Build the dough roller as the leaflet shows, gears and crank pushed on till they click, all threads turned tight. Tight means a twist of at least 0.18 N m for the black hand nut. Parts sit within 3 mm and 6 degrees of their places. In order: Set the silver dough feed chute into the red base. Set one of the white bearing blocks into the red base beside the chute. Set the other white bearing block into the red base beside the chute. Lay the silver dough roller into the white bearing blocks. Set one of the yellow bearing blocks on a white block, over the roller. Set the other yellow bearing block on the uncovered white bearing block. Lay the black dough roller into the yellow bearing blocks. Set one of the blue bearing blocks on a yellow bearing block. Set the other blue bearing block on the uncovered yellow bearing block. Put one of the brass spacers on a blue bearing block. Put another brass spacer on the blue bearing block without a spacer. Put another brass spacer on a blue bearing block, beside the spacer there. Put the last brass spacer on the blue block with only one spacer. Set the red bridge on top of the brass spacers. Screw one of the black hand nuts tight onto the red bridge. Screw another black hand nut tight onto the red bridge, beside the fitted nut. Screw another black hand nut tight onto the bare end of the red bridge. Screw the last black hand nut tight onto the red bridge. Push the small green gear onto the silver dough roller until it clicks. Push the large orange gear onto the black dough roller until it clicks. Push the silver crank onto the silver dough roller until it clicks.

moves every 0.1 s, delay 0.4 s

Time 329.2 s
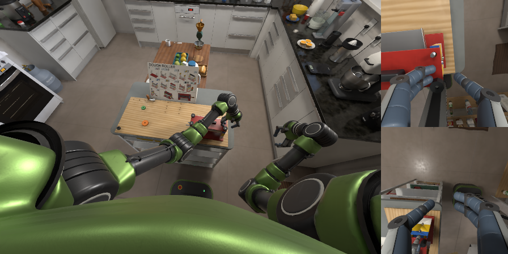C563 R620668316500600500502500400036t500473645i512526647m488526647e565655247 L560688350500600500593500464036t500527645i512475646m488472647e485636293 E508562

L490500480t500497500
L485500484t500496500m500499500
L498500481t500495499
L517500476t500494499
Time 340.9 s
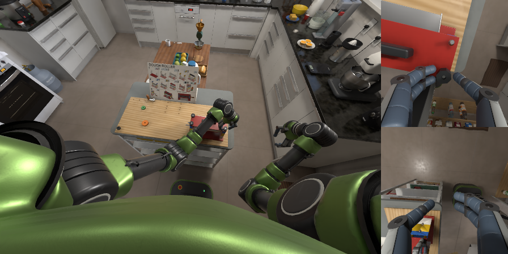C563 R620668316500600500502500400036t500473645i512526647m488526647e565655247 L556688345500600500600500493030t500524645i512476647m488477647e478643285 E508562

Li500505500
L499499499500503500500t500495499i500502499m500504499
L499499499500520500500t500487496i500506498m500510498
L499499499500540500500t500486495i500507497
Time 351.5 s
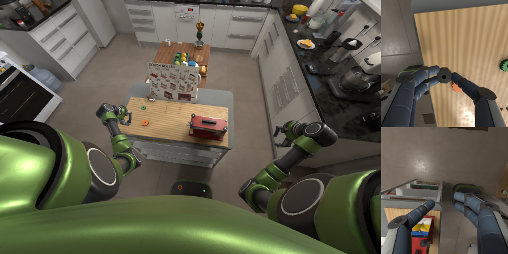C563 R620667316500600500502500400036t500473645i512526647m488526647e566655247 L384707370500600500533500594019t500520645i512483646m488484647e424649281 E508562

L566478498500509499500
L566479497500509499500
L566480496500508499500
L567480496500508499500
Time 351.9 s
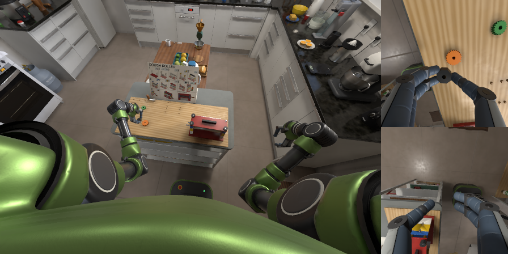C563 R620667316500600500502500400036t500473645i512526647m488526647e566655247 L407699370499600500544500590019t500520645i512483646m488484647e433653275 E508562

L567481496500508499500
L567481496500508499500
L567482496500508500500
L567483495500508500500
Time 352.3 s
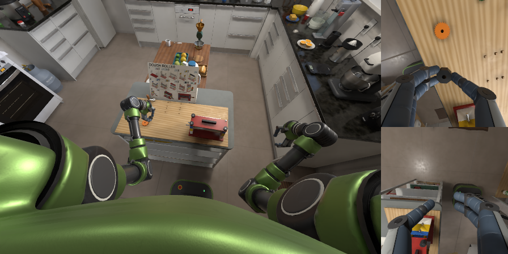C563 R620667316500600500502500400036t500473645i512526647m488526647e566655247 L430692369499600500553500585019t500520645i512483646m488484647e439654272 E508562

L567484495500508500500
L567484495500508499500
L567485494500508499500
L567486494500508499500
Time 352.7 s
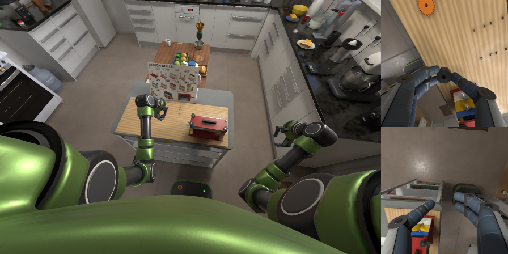C563 R620667316500600500502500400036t500473645i512526647m488526647e566655247 L453686368499600500561500579019t500520645i512483646m488484647e444655271 E508562

L567487494500508499500
L568488494500508499500
L568489493500508499500
L568490492500508499500
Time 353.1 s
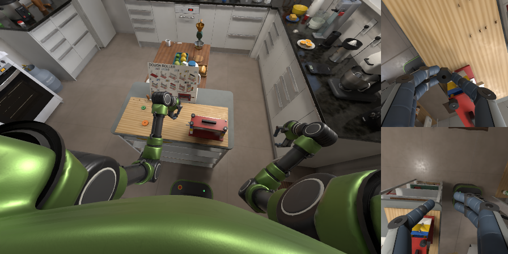C563 R620667316500600500502500400036t500473645i512526647m488526647e566655247 L476681366499600500568501573019t500520645i512483646m488484647e448654273 E508562

L568491492500508499500
L568493492500508500500
L568495492500509500500
L568497491500509499500
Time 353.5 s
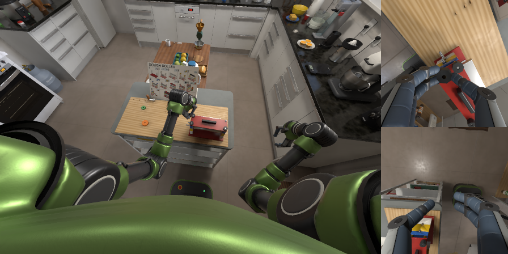C563 R620667316500600500502500400036t500473645i512526647m488526647e566655247 L499677364499600500575500567019t500520645i512483646m488484647e455652277 E508562

L568499491500509499500
L567502490500509499500
L567505489500510499500
L564509488500510499500
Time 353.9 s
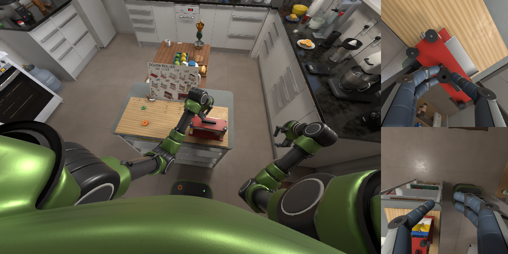C563 R620667316500600500502500400036t500473645i512526647m488526647e566655247 L523675362499600500581501559019t500520645i512483646m488484647e464649283 E508562

L559512489501510499500
L543515491501507499500
L526516494501505499500
L510512497500502499500
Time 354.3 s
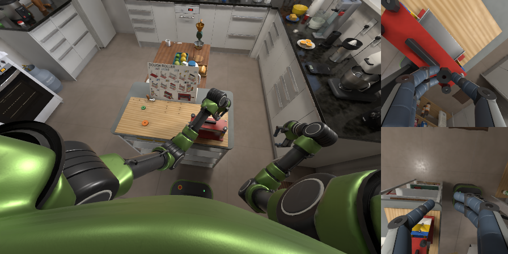C563 R620668316500600500502500400036t500473645i512526647m488526647e565655247 L547676359499600500587501549019t500520645i512483646m488484647e475644287 E508562

hold
L499501499
hold
hold
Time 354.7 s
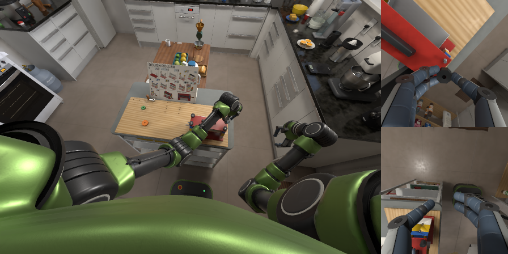C563 R619668316500600500502500400036t500473645i512526647m488526647e565655247 L561682356499600500591501542019t500520645i512483646m488484647e483639289 E508562

hold
hold
L498499499
L497499499t500489496i500510496
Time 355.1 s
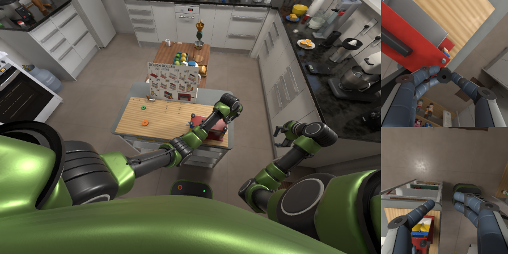C563 R620667316500600500502500400036t500473645i512526647m488526647e566655247 L562682356500600500591500542019t500520645i512483646m488484647e484639289 E508562

hold
hold
L498499499
hold
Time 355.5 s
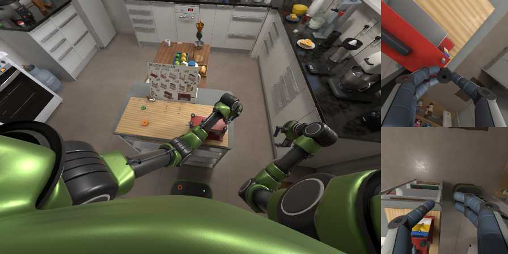C563 R620668316500600500502500400036t500473645i512526647m488526647e565655247 L562683356500600500591500542019t500520645i512483646m488484647e484639289 E508562

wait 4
L495499506499500501500
L492499512497500501500
L491500514497500501500
L493502510497500501500
L496504504
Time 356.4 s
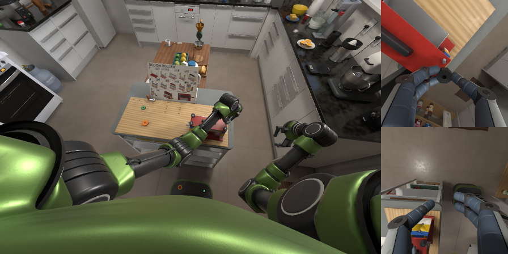C563 R620668316500600500502500400036t500473645i512526647m488526647e565655247 L561683356500600500591500542019t500520645i512483646m488484647e484639289 E508562

L497505501
L498507498
L498507498
L499505499
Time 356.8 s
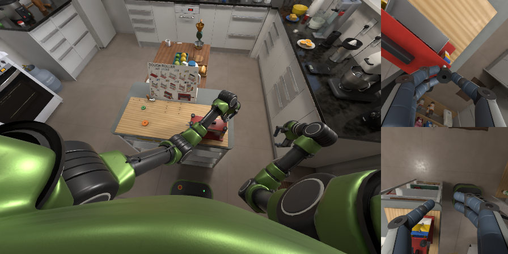C563 R620668316500600500502500400036t500473645i512526647m488526647e565655247 L559683360499600497591503542019t500520645i512483646m488484647e484637292 E508562

hold
L499500500
hold
hold
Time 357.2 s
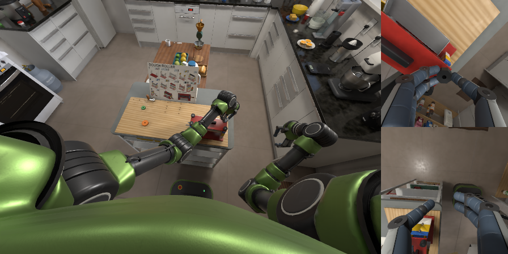C563 R620667316500600500502500400036t500473645i512526647m488526647e565655247 L559685361498600496591503542019t500520645i512483646m488484647e484637293 E508562

L499502499
L499505499500504500500
L498505498500522499500
L498503499500543499500
L497500499499559498500
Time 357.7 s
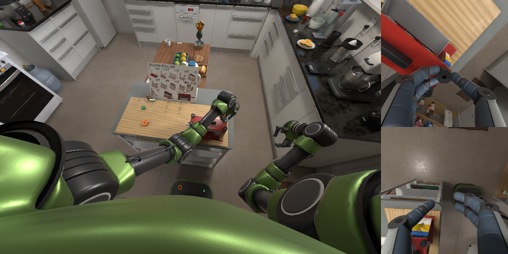C563 R620668316500600500502500400036t500473645i512526647m488526647e565655247 L559686361498600496591503542019t500520645i512483646m488484647e484637293 E508562

L497500500499565497500
L497500500498566497500
L497500500498565497500
L498499500498555498500
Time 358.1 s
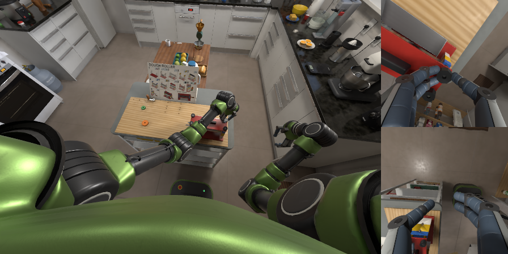C563 R620667316500600500502500400036t500473645i512526647m488526647e565655247 L559688361498600496597503522019t500520645i512483646m488484647e484636295 E508562

L498500500499544498500
L498500500499535499500
L497499500499529499500
L497499499499520499500i500507498
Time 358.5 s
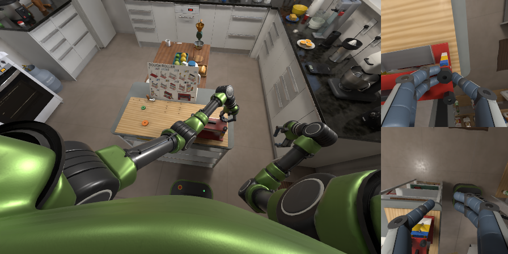C563 R620667316500600500502500400036t500473645i512526647m488526647e565655247 L558688361498600497586501448019t500520645i512484645m488484646e489625305 E508562

L497499499500511499500
L497499499500504500500
hold
hold
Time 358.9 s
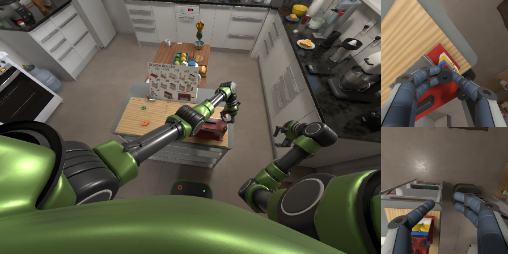C563 R620667316500600500502500400036t500473645i512526647m488526647e566655247 L559688361498600497553498415019t500521645i512484645m488485646e497609314 E508562

hold
L499499499502500499500t500489496m500507497
L499498498504500499500t500495499i500503499m500503499
Lt500501500i500499500m500499500
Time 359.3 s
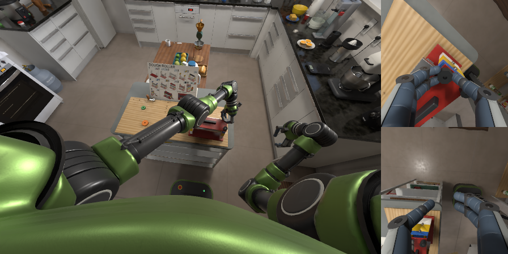C563 R620667316500600500502500400036t500473645i512526647m488526647e565655247 L558688361498600496545497410019t500521645i512484645m488485646e499600317 E508562

L498499498503496499500t500502500i500498500m500499500
L499499499501480500500t500503500i500497500m500497500
L499500499501461500500t500503500i500496500m500496500
L499499499501444500500t500505500i500493500m500491500
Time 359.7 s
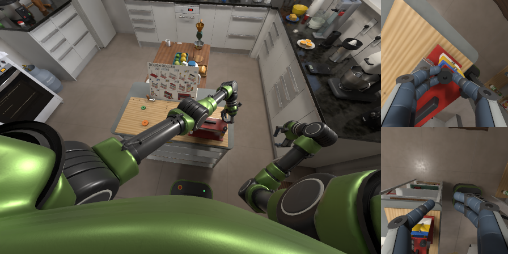C563 R619667316500600500502500400036t500473645i512526647m488526647e565655247 L558688361499600498544498410020t500521645i512484645m488484646e498606315 E508562

L498499498500436499500i500494501m500492500
L492498505500448499500t500501500
L485499515500469499500m500498500
Li500498500
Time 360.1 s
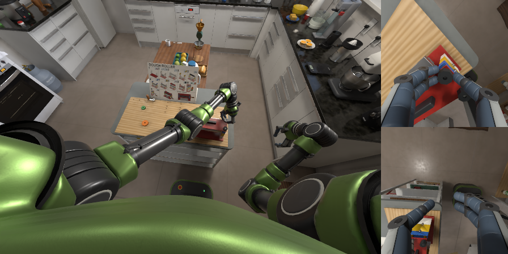C563 R620668316500600500502500400036t500473645i512526647m488526647e565655247 L559688361499600500560501420026t500525645i512481646m488481646e493618309 E508562

L495500504
L498500490i500499500
L496500481t500495500
L490500479500501500500t500496500
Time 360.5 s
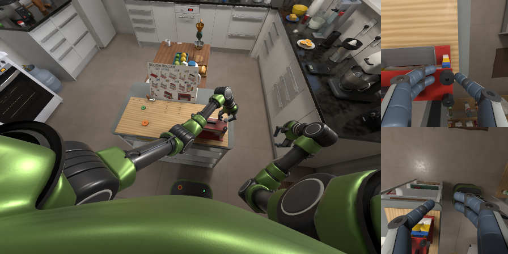C563 R620667316500600500502500400036t500473645i512526647m488526647e566655247 L557687363499600500595500470037t500529645i512475646m488474646e486631301 E508562

L485500481
L497500480t500493499
L517500477t500491498
L524500484
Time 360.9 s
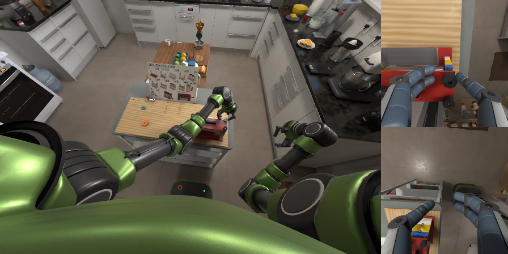C563 R619668315500600500502500400036t500473645i512526647m488526647e565655246 L556687362500600500596500473039t500530646i512474646m488474646e484632299 E508562

L515500498t500499499
L505500512t500503500
L503499519
L504499522t500502501i500504500
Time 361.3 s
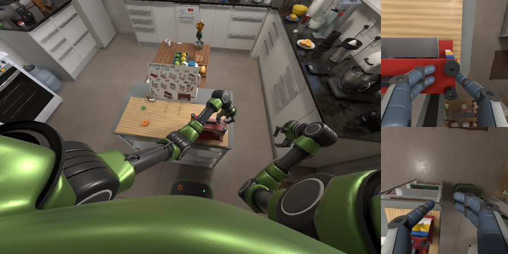C563 R619667316500600500502500400036t500473645i512526647m488526647e565655247 L556687356500600500596500473035t500526646i512474646m488474646e483636296 E508562

L504499523i500505499
L507499521i500506499
L511498517i500502500
L498498511i500499500
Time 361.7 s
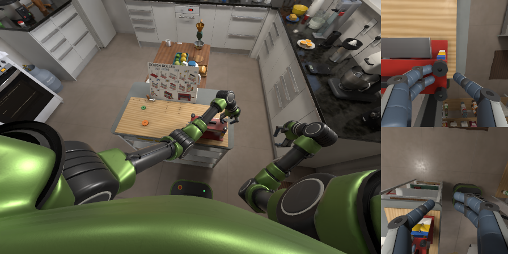C563 R620668316500600500502500400036t500473645i512526647m488526647e566655247 L560688358499600500596501473037t500526645i512470647m488474646e486633298 E508562

L474498505m500505499
L467499497i500499500m500506499
L478499489m500502500
L492499483m500500501
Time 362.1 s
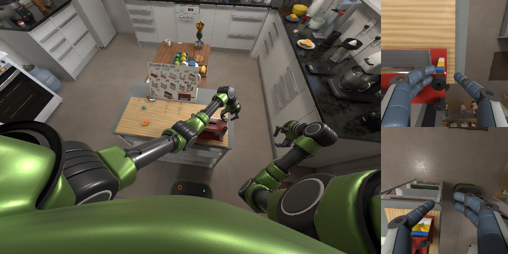C563 R620667316500600500502500400036t500473645i512526647m488526647e566655247 L563688365499600500596501472037t500527646i512475646m488470647e490625304 E508562

L496500479m500499500
L491500479
L486500482t500495499
L497500481t500494498
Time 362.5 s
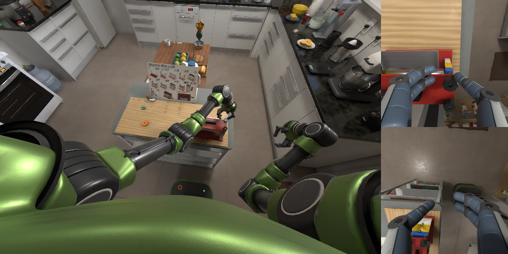C563 R619667316500600500502500400036t500473645i512526647m488526647e565655247 L556687365500600501596500472037t500528646i512474646m488475646e485630302 E508562

L517500477t500493498
L524500483t500493498
L515500497t500499500
L505500512t500501501
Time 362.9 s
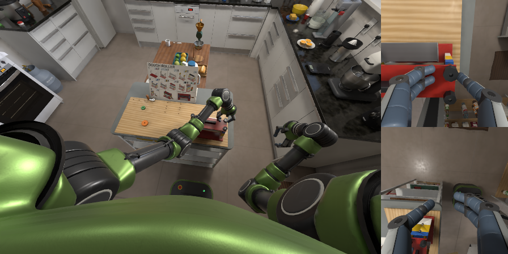C563 R619668316500600500502500400036t500473645i512526647m488526647e565655247 L554687359500600500596500472041t500532646i512474646m488474646e481635297 E508562

L504499520t500502501
L505499523i500503500
L505498524t500501500
L507498521i500505499
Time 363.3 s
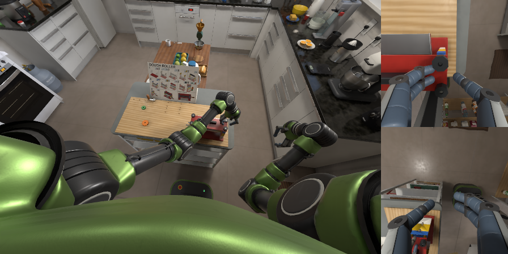C563 R620667316500600500502500400036t500473645i512526647m488526647e566655247 L560688354499600500596501472034t500525644i512473647m488474646e485635295 E508562

L511498517i500502500m500502500
L497498510m500504500
L474498504i500499500
L467500496m500505499
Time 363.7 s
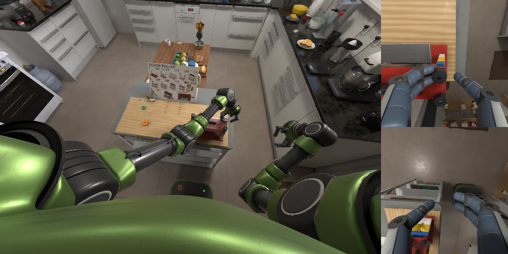C563 R620667316500600500502500400036t500473645i512526647m488526647e566655247 L561688361499600500596501472037t500527645i512473647m488472647e488629301 E508562

L478499489m500502500
L492499483m500500499
L496500479m500499500
L492501479t500496500
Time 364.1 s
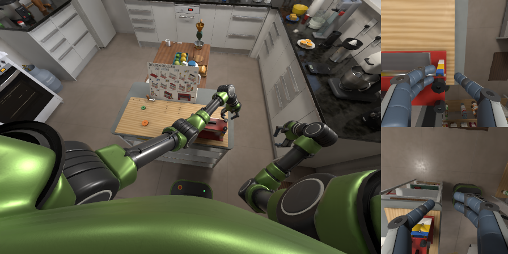C563 R619668316500600500502500400036t500473645i512526647m488526647e565655247 L561687366499600500596501472036t500527645i512474647m488473647e488626304 E508562

L486500483
L497500481t500493499
L517500477
L524500483t500493498
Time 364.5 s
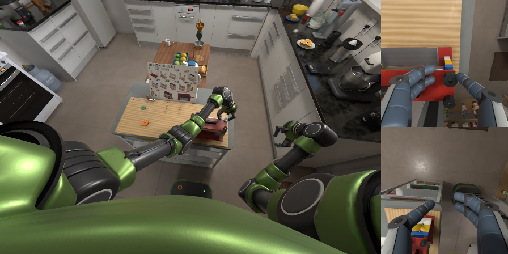C563 R619668315500600500502500400036t500473645i512526647m488526647e565655246 L556687362500600500596500472040t500532646i512474647m488474646e484632299 E508562

L515499497t500499500
L505499512t500502500
L504499520i500502500
L505499523
